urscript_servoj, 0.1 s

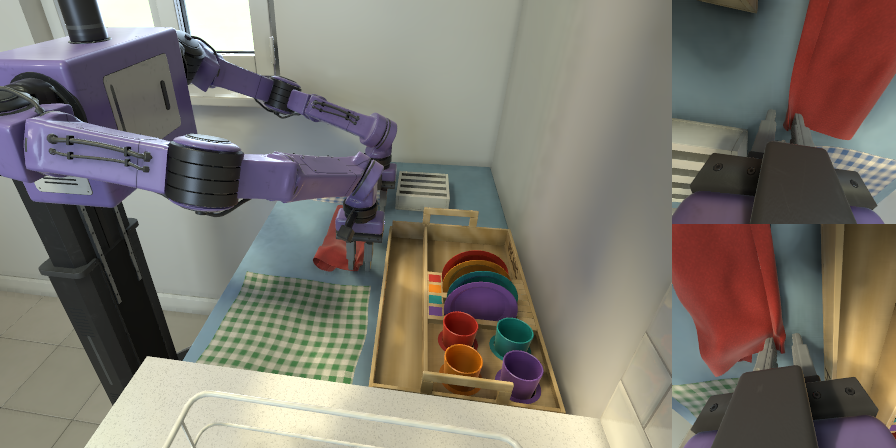R joints 84 6 70 67 -65 -81 -5, 532 11 836, 0 0 -100, 100 -1 0, 25. L joints 52 43 117 85 -84 -105 -21, 543 247 836, 0 0 -100, -100 1 0, 25. Torso joints 791. Base. Camera 621 -717 1405, -16 83 -54, 98 17 -2
servoj([1.4634, 0.1093, 1.2227, 1.1762, -1.1277, -1.4154, -0.0813]) # right
rq_move(187) # right
servoj([0.9039, 0.7489, 2.0474, 1.4888, -1.4580, -1.8388, -0.3656]) # left
rq_move(187) # left
set_torso([0.791])
set_base([0.000, 0.000, 0.0000])

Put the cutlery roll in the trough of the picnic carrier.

servoj([1.4608, 0.1033, 1.2244, 1.1620, -1.1249, -1.4171, -0.0889]) # right
servoj([0.9073, 0.7426, 2.0472, 1.4772, -1.4590, -1.8381, -0.3716]) # left
set_base([0.000, 0.000, -0.0005])
